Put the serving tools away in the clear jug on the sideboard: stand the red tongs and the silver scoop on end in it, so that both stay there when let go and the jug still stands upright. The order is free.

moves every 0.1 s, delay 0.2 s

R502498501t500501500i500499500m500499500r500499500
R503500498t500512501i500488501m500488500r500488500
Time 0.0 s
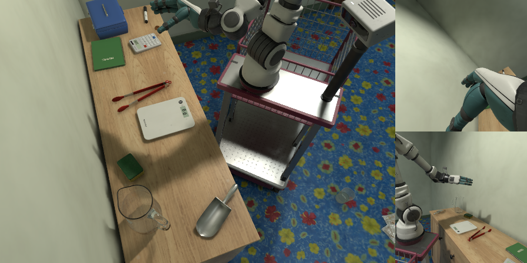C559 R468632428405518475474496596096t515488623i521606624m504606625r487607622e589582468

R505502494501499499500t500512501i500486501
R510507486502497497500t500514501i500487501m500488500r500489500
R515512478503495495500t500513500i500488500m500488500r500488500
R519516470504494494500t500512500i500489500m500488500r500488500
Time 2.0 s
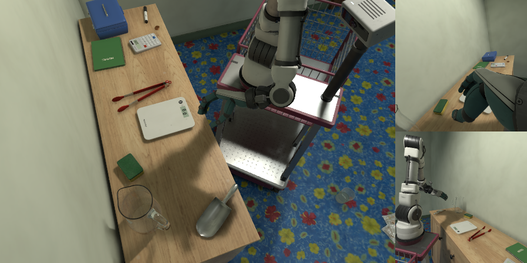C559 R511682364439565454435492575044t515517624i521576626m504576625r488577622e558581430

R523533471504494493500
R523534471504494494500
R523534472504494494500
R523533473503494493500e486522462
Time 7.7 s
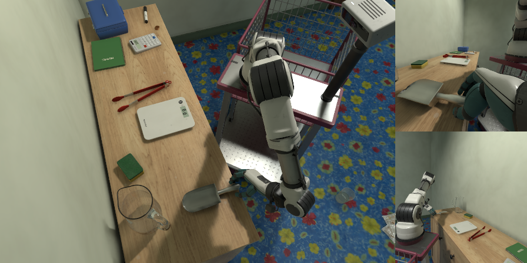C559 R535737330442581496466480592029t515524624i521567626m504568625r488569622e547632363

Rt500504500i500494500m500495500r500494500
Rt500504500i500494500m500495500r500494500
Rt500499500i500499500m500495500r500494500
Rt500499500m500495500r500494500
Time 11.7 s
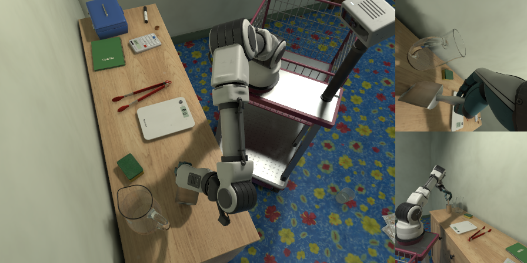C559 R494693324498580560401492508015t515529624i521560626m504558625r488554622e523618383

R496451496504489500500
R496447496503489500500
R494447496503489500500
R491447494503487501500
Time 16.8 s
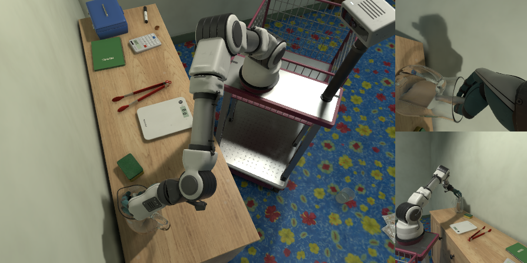C559 R456692305449572547430497428016t515529624i521560626m503558625r488554622e514618390

Rt500497500i500504500m500504500r500505500
Rt500494500i500509500m500511500r501508499
Rr500513500
Rt500499500r500512500
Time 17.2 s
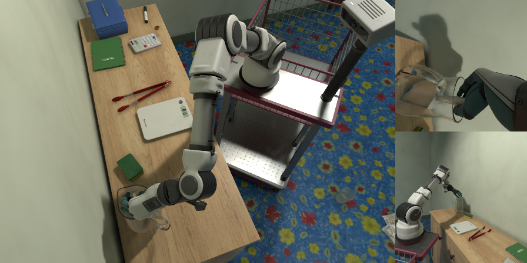C559 R456693305449572547430498428024t515525624i521565626m503563625r488558622e514618390

Rt500502500i500501500m501502500
hold
hold
hold
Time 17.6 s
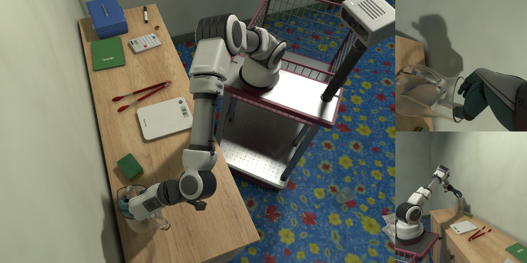C559 R456693305449572547430498428031t515524624i521570626m504570625r488570622e514618390

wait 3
R502493500
R502487499
R503479499
R502474501500499500500
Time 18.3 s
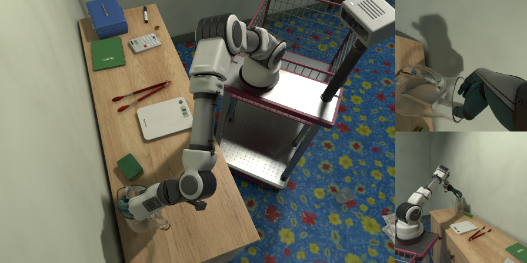C559 R456691305449572547430497428030t515524624i521570626m504570625r488570622e514617390

R498476509500496499500e497488515
R490483518501494499500
R482495530501492499500
R479505538500490499500
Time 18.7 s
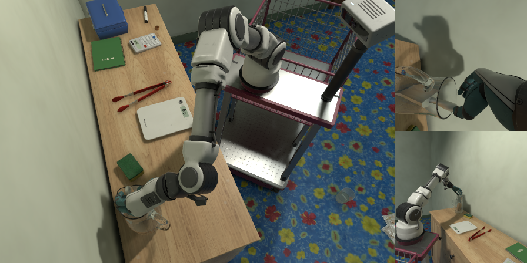C559 R455682307448572546433498426030t515524624i521570626m504570625r488570622e514612397

R477510545501489499500
R478512547501489498500
R481512548501488498500
R483512548502488498500
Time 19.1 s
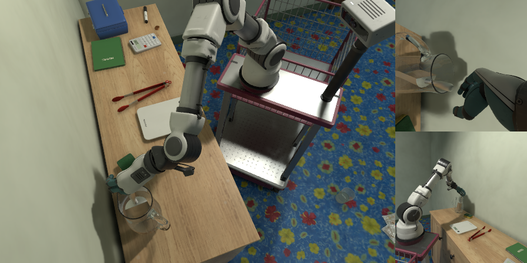C559 R445685323442572538445500416030t515524624i521570626m504570625r488570622e511603413

R486512549502489497500e498488537
R489513550502489497500
R491512551502488497500
R494512551502488496500
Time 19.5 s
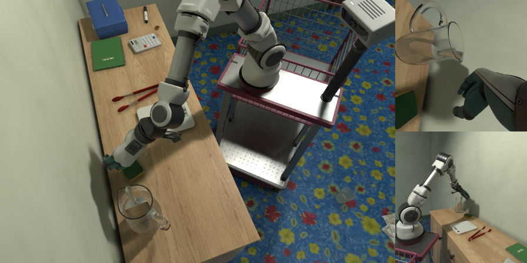C559 R437691344439573530461504408030t515524624i521570626m504570625r488570622e512597429

R496512552502489496500e502493534
R498513552502489496500e499496536
R500513552502489496500e498498539
R503513553502489496500e497500542
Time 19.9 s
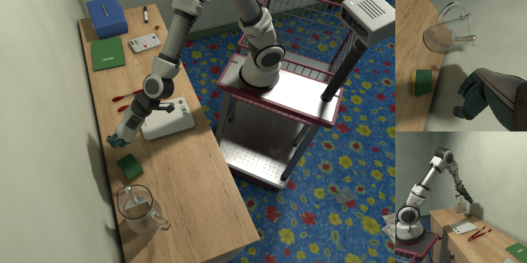C559 R434697365438576521478509403030t515524624i521570626m504570625r488570622e513593445

R506512552502489495500e497502544
R508512552503488495500
R510512552502488495500
R512512551502489494500
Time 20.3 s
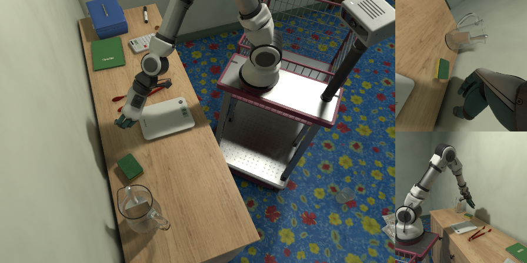C559 R436704387440579513496513401030t515524624i521570626m504570625r488570622e512594464

R513512551502490494500
R515512551502489494500
R516511549502489494500e510502525
R519511549502490494500e511500520
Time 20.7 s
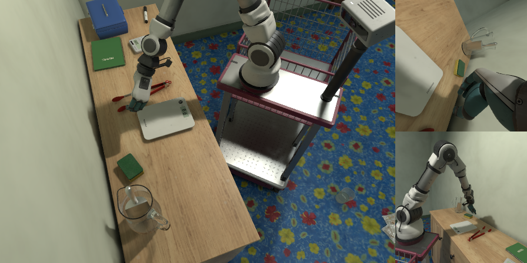C559 R441710409445583506514516402030t515524624i521570626m504570625r488570622e515596481

R521510548501490494500e511501519
R522510548501489493500e510502518
R523510547502489493500
R524509545502490493500
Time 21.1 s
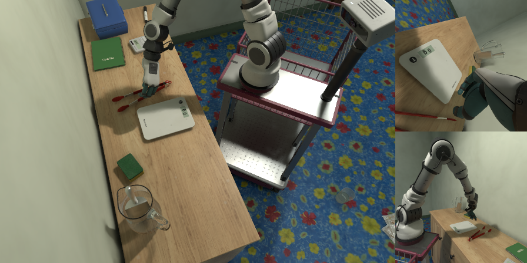C559 R449715430452588499531516406030t515524624i521570626m504570625r488570622e520596491

R523508541501491493500
R520507534501492494500
R515504525501495496500
R509501514501497497500
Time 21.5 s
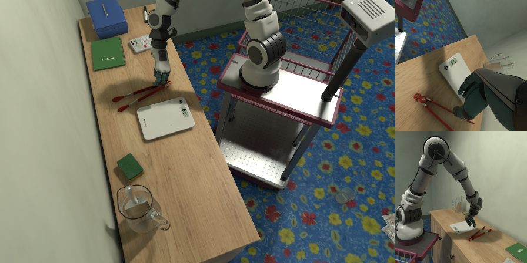C559 R459720448462592494546513412030t515524624i521570626m504570625r488570622e524597497

R505500507
hold
hold
hold
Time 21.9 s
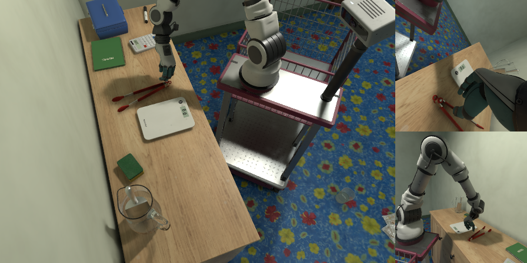C559 R462721454465593493550512414030t515524624i521570626m504570625r488570622e524598498

hold
hold
hold
R501499500
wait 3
R500502501t500492500i500508499m500508500r500508500
R499507501
R497515500i500506500
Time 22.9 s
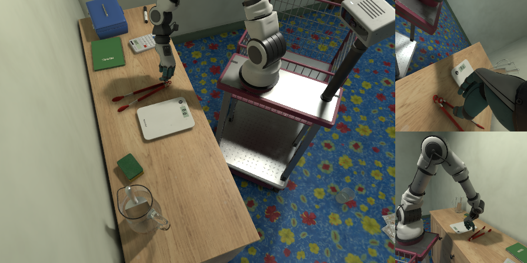C559 R462721453465593493550512414031t515524624i521570626m504570625r488570622e523598498

R495521500
R495525500
R496524500
R496520500499500501500
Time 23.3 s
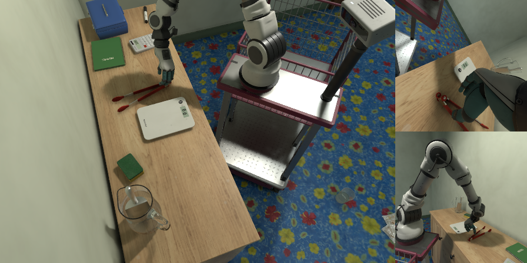C559 R460729453465594493550512414046t515517624i521577626m504578625r488578622e516604502

R498514500
R499508501
R500504500
hold
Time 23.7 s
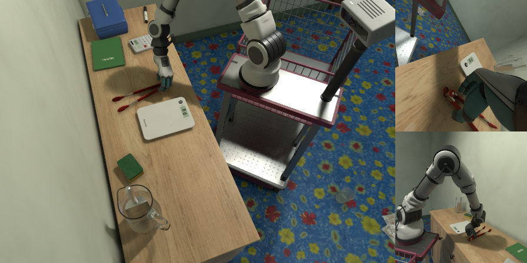C559 R458738453465593492550512414046t515516624i521577626m504578625r488578622e511610506

hold
hold
Rt500506500i500494500m500495500r500495500
hold
Ri500494500m500495500r500495500
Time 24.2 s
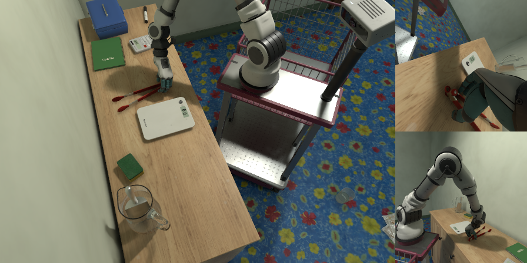C559 R458739453465593492550512414044t515517624i521576626m504577625r488577622e511610506

Rt500504500i500494500m500495500r500495500
Rt500504500i500494500m500495500r500495500
Rt500504500i500494500m500495500r500495500
Rt500504500i500494500m500495500r500495500
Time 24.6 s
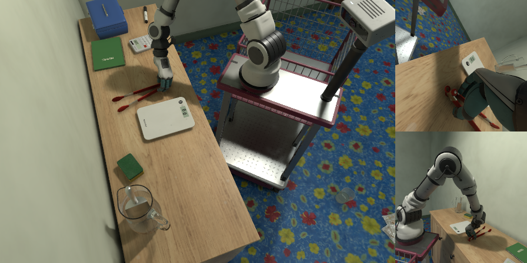C559 R458739453465593492550512414030t515524624i521567626m504569625r488570622e511610506

Rt500504500i500494500m500495500r500495500
Rt500504500i500498500m500495500r500495500
Rt499500500m500495500r500495500
Rt500508498i500493498m500498499r500493500
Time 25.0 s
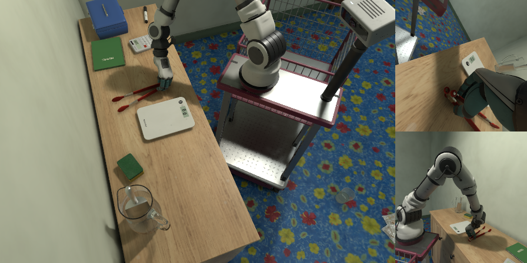C559 R458739453465593492550512414021t515527625i521562626m504564626r488564622e511610506

Rt502524492i499484495m500495497
Rt505539483i499478491m500491495r500494498
Rt505542480i499477490m500490496r501492497
Rt506537482i499476489m500489496r501492497
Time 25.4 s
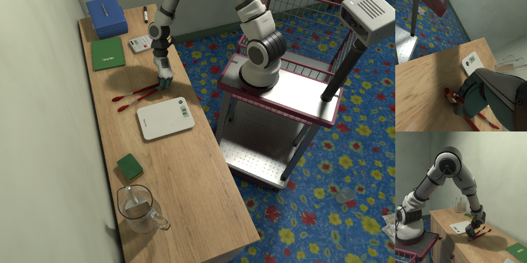C559 R458739453465593492550512414013t514532623i521559625m504561624r487559622e511610506

Rt506532484i499475488m501489496
hold
Rt506533483
hold
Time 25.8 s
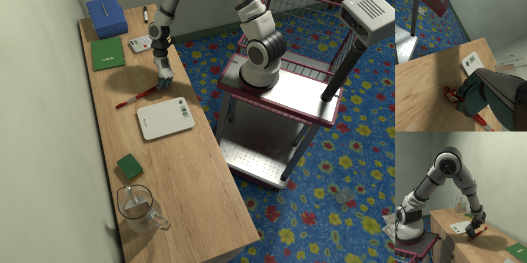C559 R458739453465593492550512414009t514535623i521558625m505560624r488557621e511610506

R501496500501500499500
R501492499502501498500
R500485496503502495500
R499477492505503491500
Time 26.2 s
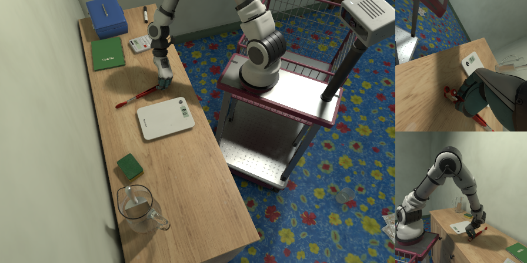C559 R458737453466594494550512415009t514535623i521558625m505560624r488557621e511609504

R497470489507504488500
R495465487508505485500
R492463486508505484500
R490463485508505484500
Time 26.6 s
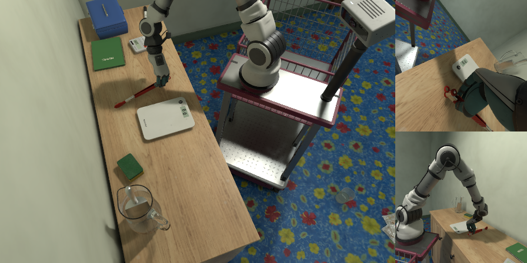C559 R457726449482598504548512413009t515535623i521558625m505559624r488557621e511601489

R488466485507505484500t507533483
R485467484507505484500
R483468484507505483500
R482469484506505483500
